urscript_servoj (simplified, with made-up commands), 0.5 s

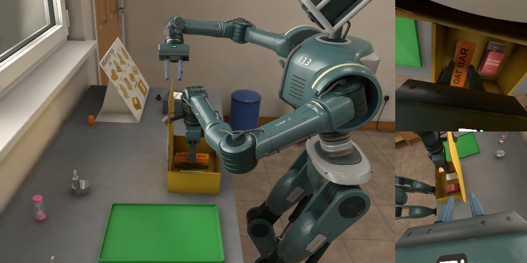R joints 89 55 -81 85 127 -77 -62, 508 -199 280, -2 69 -72, 100 1 -2, 34. L joints 69 23 -78 99 71 -96 71, 431 52 101, 0 0 -100, -3 -100 0, 33. Torso joints 412. Base. Camera 448 1138 761, -2 -89 -46, -100 1 4
right: servoj([1.5540, 0.9618, -1.4108, 1.4822, 2.2251, -1.3481, -1.0826])
right: rq_move(176)
left: servoj([1.1994, 0.4029, -1.3632, 1.7236, 1.2454, -1.6748, 1.2348])
left: rq_move(179)
set_torso([0.412])
set_base([0.000, 0.000, 0.0000])

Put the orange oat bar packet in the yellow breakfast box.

right: servoj([1.5527, 0.9621, -1.4108, 1.4823, 2.2255, -1.3472, -1.0836])
left: servoj([1.1190, 0.3803, -1.4360, 1.6444, 1.1578, -1.5619, 1.2259])
left: rq_move(151)
set_base([0.000, 0.000, -0.0001])
